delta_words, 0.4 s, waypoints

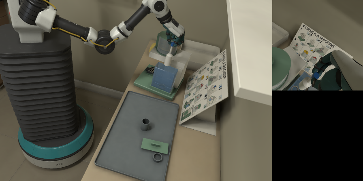R 242 536 965, 4 99 16, 98 0 -21, 10, tips 16 33 124, 24 58 125, 6 59 125, -10 43 56, -22 42 51. Base. Camera 1633, 7 67 74, 99 -11 0

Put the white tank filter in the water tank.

R down 55 away 6 tipnear 1 tipright 1 close 10t501512496i499494498m499494498r500500500l500500500 B500500500
